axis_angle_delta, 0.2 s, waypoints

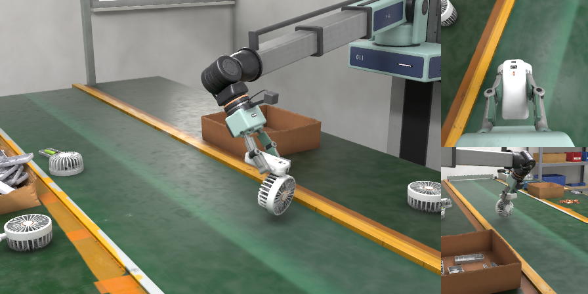R 914 440 130, -21 54 -81, 93 36 0, 41. Camera 1655 1448 558, -50 -82 -30, -85 52 -1

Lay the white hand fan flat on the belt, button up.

position: -0.1 0.2 -1.0; rotation: 0.93 0.36 0.00 12.2; gripper: 3.1
